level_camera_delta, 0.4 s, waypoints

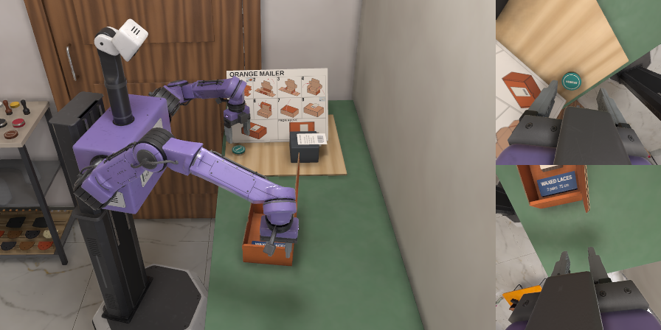R 54 993 927, 1 99 16, 99 1 -13, 37. L -72 1091 1640, 1 100 -2, -78 -1 -63, 77. Base. Camera 2000, -2 60 80, 100 3 0

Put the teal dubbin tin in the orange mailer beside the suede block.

R500500500500500500500 L494557523502503501500 B500500500
